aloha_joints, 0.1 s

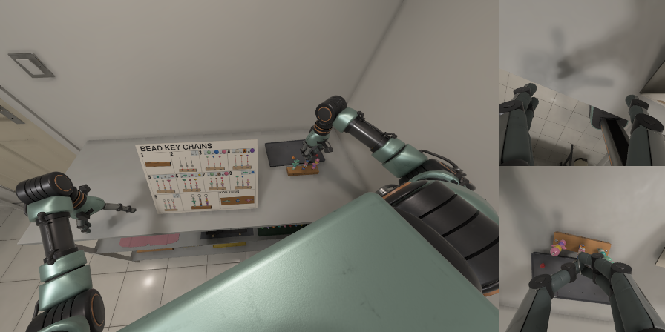R joints 0 62 107 63 -98 -68, 413 -467 925, 0 0 -100, 12 99 0, 0, tips 0 -5 144, 12 3 145, -12 5 146. L joints 23 17 90 17 -113 90, 522 339 876, 0 0 -100, 0 -100 0, 126, tips 0 75 145, 12 -74 147, -12 -74 147. Torso joints 734. Base. Camera 119 -33 1486, 52 -26 -81, -44 -90 0
[0.407, 0.295, 1.568, 0.294, -1.975, 1.570, 1.00, 0.000, 0.075, 0.145, 0.012, -0.074, 0.147, -0.012, -0.074, 0.147, -0.003, 1.081, 1.865, 1.093, -1.703, -1.190, 0.00, 0.000, -0.005, 0.144, 0.012, 0.003, 0.145, -0.012, 0.005, 0.146, 0.734, 0.000, 0.000, 0.000]

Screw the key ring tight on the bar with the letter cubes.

[0.407, 0.295, 1.567, 0.294, -1.974, 1.569, 1.00, 0.000, 0.075, 0.145, 0.012, -0.074, 0.147, -0.012, -0.074, 0.147, 0.003, 1.077, 1.858, 1.097, -1.702, -0.731, 0.00, 0.000, 0.018, 0.129, 0.012, -0.013, 0.136, -0.012, -0.016, 0.135, 0.734, 0.000, 0.000, 0.000]
